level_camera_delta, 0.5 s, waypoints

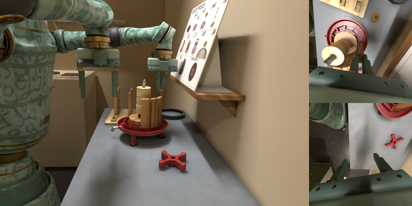R -151 131 612, 5 99 -12, 92 0 39, 76. L 33 160 862, 0 100 0, 99 0 14, 11. Base. Camera 362, 1 24 97, 100 -4 0

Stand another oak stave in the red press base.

R500500500 L500502495500500500489 B500500500
